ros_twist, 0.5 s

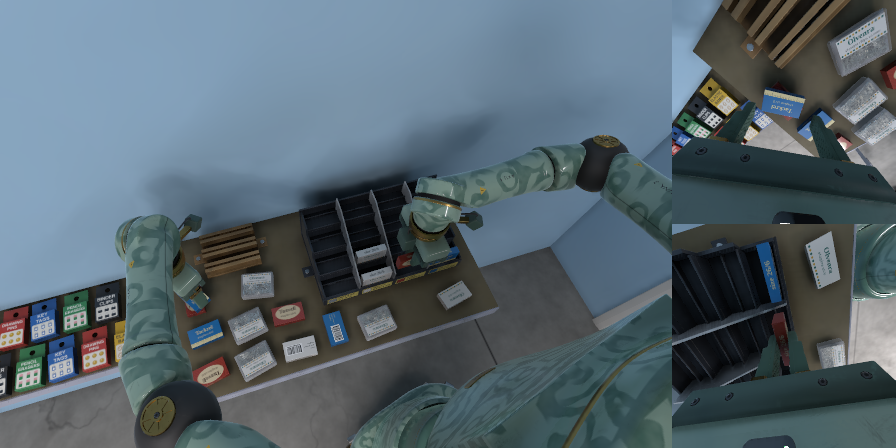R 393 -65 93, -1 1 -100, -97 24 1, 13. L 576 353 70, -1 0 -100, -94 -33 1, 77. Base. Camera 183 276 869, 40 -28 -87, -53 -85 3

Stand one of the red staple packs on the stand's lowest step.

right_twist: {linear: {x: -0.002, y: 0.002, z: -0.066}, angular: {x: 0.00, y: -0.02, z: -0.02}}
right_gripper: {position: 0.010}
left_twist: {linear: {x: 0.002, y: 0.000, z: -0.066}, angular: {x: -0.02, y: -0.06, z: 0.00}}
left_gripper: {position: 0.077}
cmd_vel: {linear: {x: 0.000, y: 0.000}, angular: {z: 0.000}}
